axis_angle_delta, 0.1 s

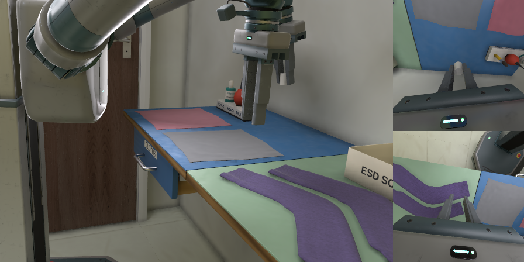R 450 -330 960, 0 0 -100, -28 96 0, 32. L 640 32 986, 23 12 -96, -51 86 -1, 26. Base. Camera 234 -1080 1139, 13 95 -27, 99 -12 6

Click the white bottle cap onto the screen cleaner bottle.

right position: 0.0 0.0 0.0
left position: -1.8 6.8 0.0; rotation: 0.11 0.16 -0.98 3.1; gripper: 1.6
base: 0.0 0.0 0.0
